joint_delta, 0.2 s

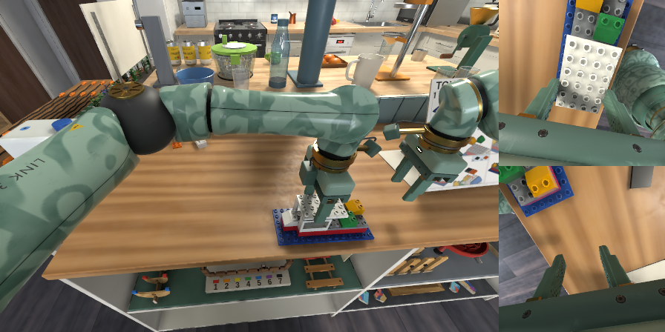R joints 98 47 -75 88 -138 124 83, 581 -286 91, 0 1 -100, 100 8 0, 48. L joints 111 -2 -93 79 130 -107 39, 498 -79 87, 0 0 -100, -97 -24 -1, 63. Torso joints 196. Base. Head 10 42. Camera 214 14 435, 73 13 -67, 17 -98 0

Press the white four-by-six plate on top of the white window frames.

L497502499501496502498490 B500500500
